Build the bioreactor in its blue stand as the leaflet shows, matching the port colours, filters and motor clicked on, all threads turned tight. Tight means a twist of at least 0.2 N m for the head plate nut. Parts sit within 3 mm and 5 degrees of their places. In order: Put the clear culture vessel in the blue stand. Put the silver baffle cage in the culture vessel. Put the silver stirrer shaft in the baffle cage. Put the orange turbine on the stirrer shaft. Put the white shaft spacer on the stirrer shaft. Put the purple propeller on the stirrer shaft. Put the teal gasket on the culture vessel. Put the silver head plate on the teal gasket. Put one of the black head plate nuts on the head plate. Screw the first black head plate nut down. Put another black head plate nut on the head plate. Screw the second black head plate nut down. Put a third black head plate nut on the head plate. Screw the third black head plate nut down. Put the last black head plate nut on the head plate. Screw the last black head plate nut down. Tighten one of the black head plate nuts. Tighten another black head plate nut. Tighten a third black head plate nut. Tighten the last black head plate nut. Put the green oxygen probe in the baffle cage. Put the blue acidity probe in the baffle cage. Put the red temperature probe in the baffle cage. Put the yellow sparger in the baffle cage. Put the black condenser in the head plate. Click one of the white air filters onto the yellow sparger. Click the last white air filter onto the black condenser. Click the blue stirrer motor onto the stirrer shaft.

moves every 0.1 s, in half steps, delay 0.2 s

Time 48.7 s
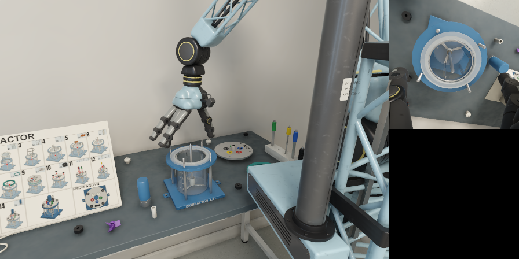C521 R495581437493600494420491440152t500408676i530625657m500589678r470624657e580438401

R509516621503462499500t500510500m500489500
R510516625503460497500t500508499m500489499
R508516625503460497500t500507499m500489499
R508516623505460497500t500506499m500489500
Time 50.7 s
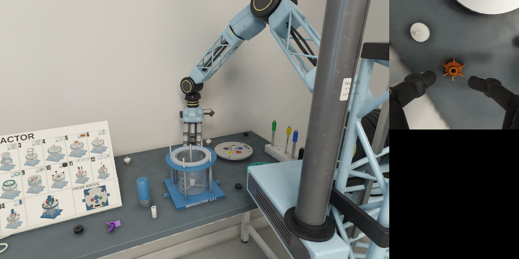C521 R496622521500600497492497400049t500460665i530625657m500532660r470624657e566478469

Rt500497500m500501500
R500508500t500500496
R498530499t500503497i500502498m500497499r500499501e485512506
R496548499t500509497i500501499m500485494r500495504
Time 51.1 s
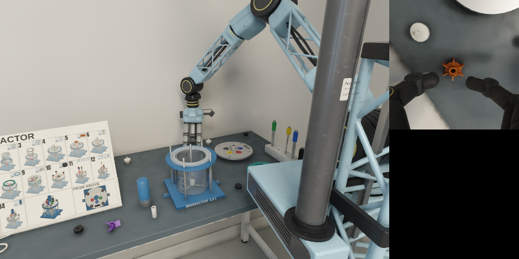C521 R496622521500600497491497400043t500463663i530622659m500529659r470625657e566478469

R496548499t500501499i500505496m500501500r500499500
R501536498t500502499i500503497m500504502r500501499
R502518501t500498500i500505496m500509504
Rt500499500i500505496
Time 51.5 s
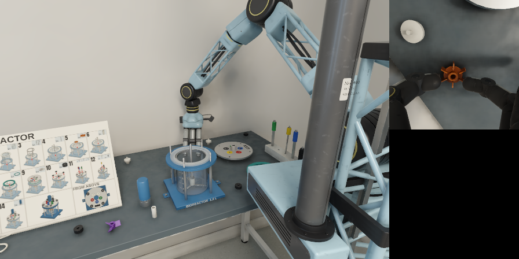C521 R496630521500600497491497400031t500468658i530619662m500522656r470622659e563482471

hold
Ri500503497m500501500
Rt500505500m500497500
Rt500507500m500495500
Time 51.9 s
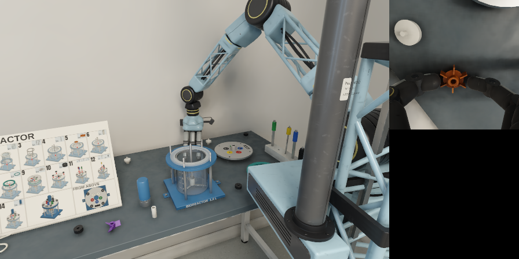C521 R496632521500600497491497400041t500467658i530624658m500531660r470625657e563483472

Rt500506500
Rt500504500m500495500
Rt500502500m500495500
Rt500502500m500495500
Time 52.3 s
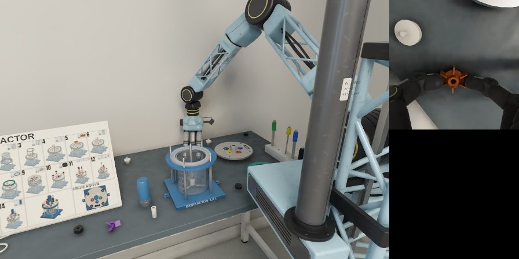C521 R496632521500600497491497400032t500472658i530624657m500527660r470625657e563483472

Rt500503500m500495500
Rt500503500m500495500
Rt500501500m500500499
Rt500501498i500499501m500496498r500498502
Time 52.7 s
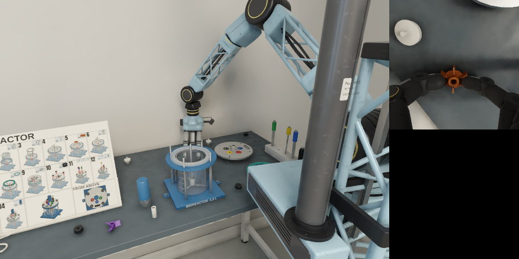C521 R496632521500600497491497400025t500474659i530624657m500522661r470625657e563483472

Rt500502498i500494505m500495497r500494505
Rt500503498i500493506m500494498r500493506
Ri500492506r500493506
Ri500493506r500493506
Ri500494505
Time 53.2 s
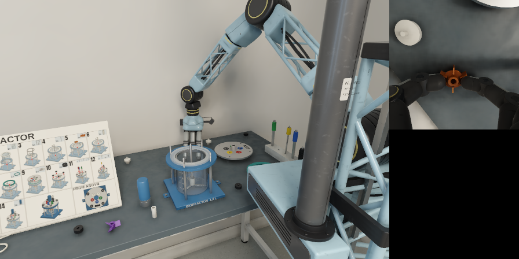C521 R496632521500600497491497400023t500474658i530620661m500521660r470620660e563483472

Ri500495504r500498501
Ri500501499r500501499
R501490496
R504462489i500501499
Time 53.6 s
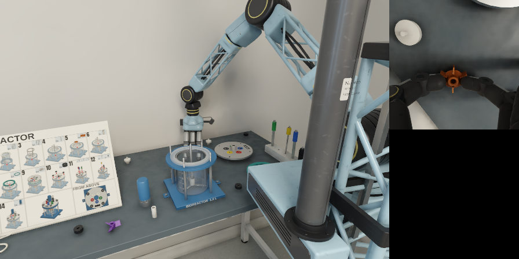C521 R496632521500600497491497400023t500475658i530613667m500521660r470614666e563483472

R509428478
R514398465
R517386453i500497502
R519380449
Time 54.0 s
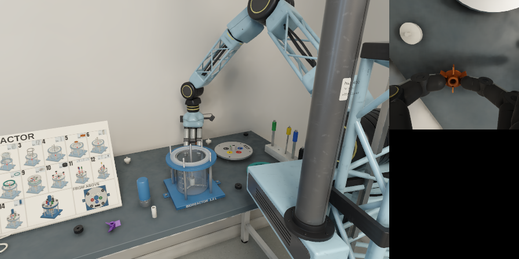C521 R497625519500600497491497400023t500475658i530614666m500520660r470613667e565478468

R518384445500498500500
R514390433498496499500
R506402416498492499500
R496418402498486499500
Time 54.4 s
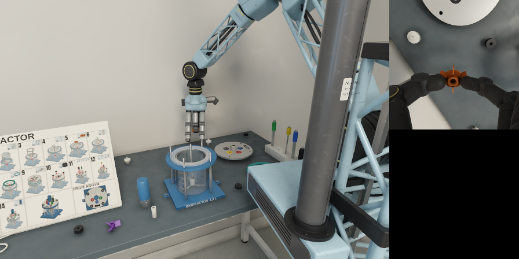C521 R500601509500600498492498400023t500475658i530612667m500520660r470613667e573462453

R490434389498482499500
R484450381498480499500
R479460377498480499500
R476468374498478499500
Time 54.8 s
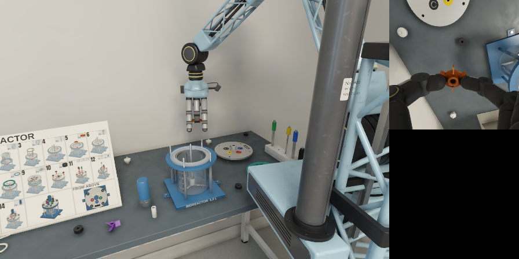C521 R500584490500600498500498400023t500475658i530611667m500520660r470613667e579450436

R476470374498476499500
R478472373498476499500
R477476372498478499500
R475482372496478499500
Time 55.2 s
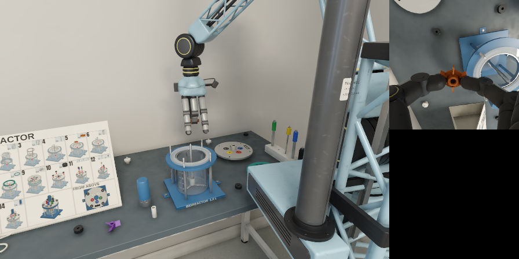C521 R496577465500600499516499401023t500475658i530611667m500520660r470613667e581443420

R478498388496478499500
R487522424498484499500
R493536462
R496526486497498501500
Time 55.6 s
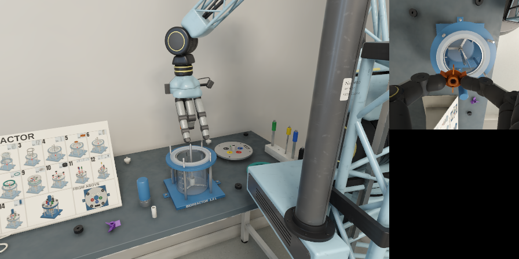C521 R492573440501600498531498405023t500475658i530611667m500520660r470613667e581440407

hold
R500500500
hold
hold
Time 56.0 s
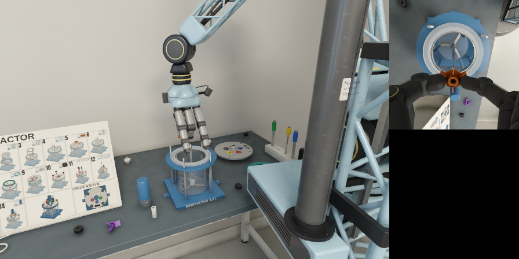C521 R491578435501600498534497406023t500475658i530611667m500520660r470613667e579440409

R511512504499500502500
R521524507499500504500
R523530507499500504500
R513526504
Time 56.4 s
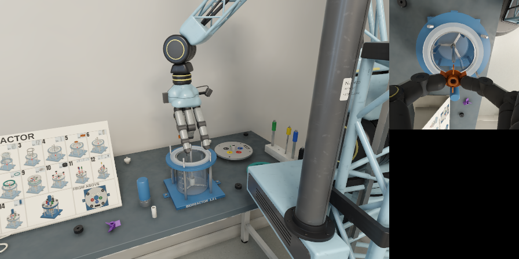C521 R491579435501600497534497406023t500475658i530611667m500520660r470613667e579440409

R506522502499500502500
R502518501
R502510501
R500504500
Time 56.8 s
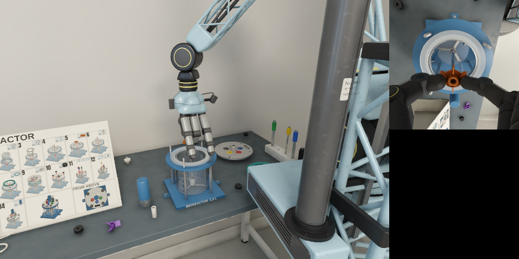C521 R494585436499600497534497406023t500475658i530611667m500520660r470613667e580441411

hold
hold
R500512500
R501526498502500501500
R500540500
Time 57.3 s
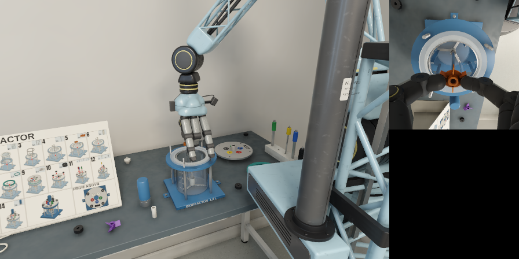C521 R494586436498600497534497406023t500475658i530611667m500520660r470613667e579441412

R500542500
R502540501
R500530500e483508513
R501516498
